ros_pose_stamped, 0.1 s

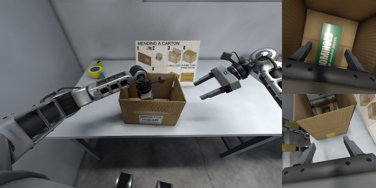R 493 -190 176, -9 70 -71, 99 12 0, 80. L 467 10 57, 5 -37 -93, -99 -14 0, 94. Base. Head 10 46. Camera 120 15 489, 69 12 -72, 18 -98 0
right_pose: {position: {x: 0.4926, y: -0.1897, z: 0.1765}, orientation: {x: -0.613, y: -0.692, z: -0.253, w: 0.286}}
right_gripper: {position: 0.0797}
left_pose: {position: {x: 0.4675, y: 0.0097, z: 0.0572}, orientation: {x: 0.740, y: -0.645, z: 0.144, w: 0.126}}
left_gripper: {position: 0.0936}
base: {forward: 0.0000, left: 0.0000, turn_left: 0.000}
head: {pan: 0.178, tilt: 0.798}

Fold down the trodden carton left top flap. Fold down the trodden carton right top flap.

right_pose: {position: {x: 0.4916, y: -0.1846, z: 0.1774}, orientation: {x: -0.612, y: -0.692, z: -0.253, w: 0.286}}
left_pose: {position: {x: 0.4672, y: 0.0095, z: 0.1201}, orientation: {x: 0.740, y: -0.646, z: 0.143, w: 0.125}}
left_gripper: {position: 0.1054}
base: {forward: 0.0001, left: -0.0001, turn_left: 0.000}
